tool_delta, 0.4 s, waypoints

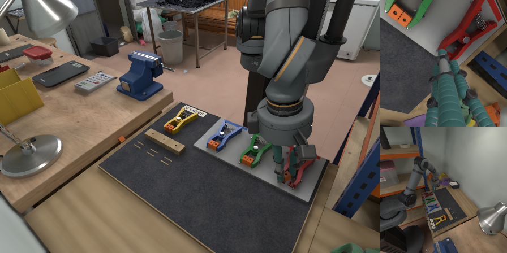R 199 459 352, 19 98 -1, 64 -11 76, 21. Base. Camera 529, -4 65 76, 100 7 0

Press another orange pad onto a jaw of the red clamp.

R494479505477482583488 B500500500
